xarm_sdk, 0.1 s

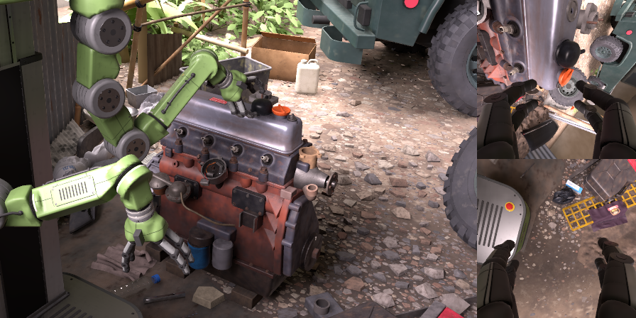R 365 41 3, 11 23 -97, 93 32 18, 126, tips 18 -74 147, 18 74 147, -18 74 147, -18 -74 147. L 233 679 176, 24 75 -61, -10 65 75, 61, tips 18 38 147, 18 -39 146, -18 -39 146, -18 39 146. Camera 1099 -882 872, -45 77 -45, 85 52 5
right.set_servo_cartesian([364.8, 40.5, 3.1, 169.4, -10.5, 110.8])
right.set_gripper_position(850)
right.move_thumb(18.4, -73.8, 146.7)
right.move_index(18.4, 73.6, 146.7)
right.move_middle(-18.4, 73.6, 146.7)
right.move_ring(-18.4, -73.6, 146.7)
left.set_servo_cartesian([233.4, 678.6, 175.7, 129.1, 13.4, 173.0])
left.set_gripper_position(409)
left.move_thumb(18.4, 37.8, 146.9)
left.move_index(18.4, -38.8, 146.5)
left.move_middle(-18.4, -38.9, 146.5)
left.move_ring(-18.4, 38.8, 146.5)

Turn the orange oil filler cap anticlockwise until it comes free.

right.set_servo_cartesian([364.9, 40.9, 2.7, 169.5, -10.4, 110.7])
left.set_servo_cartesian([243.7, 711.0, 182.4, 136.4, 7.4, 170.3])
left.set_gripper_position(268)
left.move_thumb(18.4, 25.8, 146.9)
left.move_index(18.4, -26.9, 146.5)
left.move_middle(-18.4, -26.9, 146.5)
left.move_ring(-18.4, 26.8, 146.5)
